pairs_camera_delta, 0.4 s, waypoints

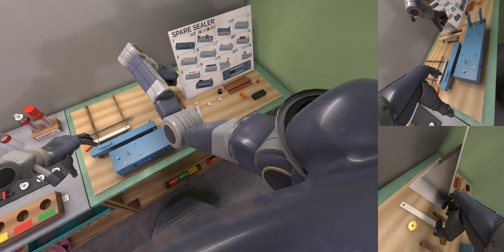R -97 -182 784, 0 50 87, 86 -44 25, 15, tips 17 26 107, 17 68 108, 6 43 75, -10 40 66, -21 39 59. L -345 105 571, 0 50 87, -26 84 -48, 94, tips 15 8 124, 24 -101 126, 6 -101 125, -10 -40 66, -21 -39 59. Base. Head -30 60. Camera 683, 0 -50 -87

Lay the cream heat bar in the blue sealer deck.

R: position x=+1 y=+46 z=+79 rotation rx=+0.0 ry=-0.1 rz=+0.5 grip=+1 thumb thumb_x=+0 thumb_y=-1 thumb_z=+0 index index_x=+0 index_y=+0 index_z=+0 middle middle_x=+0 middle_y=+0 middle_z=+0 ring ring_x=+0 ring_y=-1 ring_z=+0 little little_x=+0 little_y=+0 little_z=+0 | L: position x=+0 y=+0 z=+0 thumb thumb_x=+0 thumb_y=+0 thumb_z=+0 index index_x=+0 index_y=+0 index_z=+0 middle middle_x=+0 middle_y=+0 middle_z=+0 ring ring_x=+0 ring_y=+0 ring_z=+0 little little_x=+0 little_y=+0 little_z=+0 | base forward=+0 left=+0 turn_left=+0.0
